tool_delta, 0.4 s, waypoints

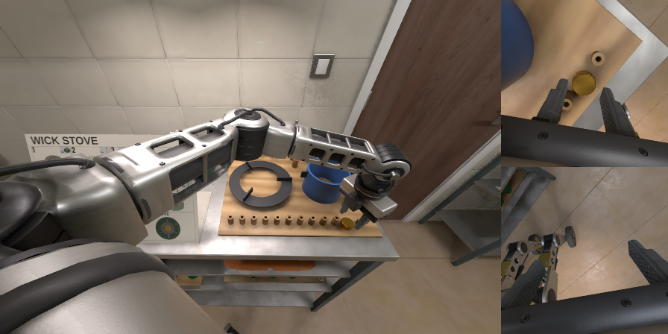R 432 263 -114, 0 100 0, 84 0 -54, 110. L 289 420 265, 8 100 3, 37 0 -93, 44. Base. Head 33 41. Camera 477, 0 66 75, 100 0 0

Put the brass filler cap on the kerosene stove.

R500500500 L499499516500500500500 B500500500
